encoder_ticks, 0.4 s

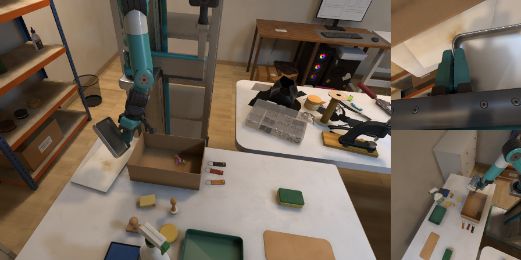R joints -24 33 133 21 5 119, 591 -41 177, 26 -27 -93, 95 -10 30, 2. Torso joints 707. Camera 1209 293 817, -75 -7 -66, -14 99 5
1773,2426,3565,2286,2108,3400,2,707

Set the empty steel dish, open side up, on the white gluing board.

1927,2457,3575,2143,1968,3548,0,707
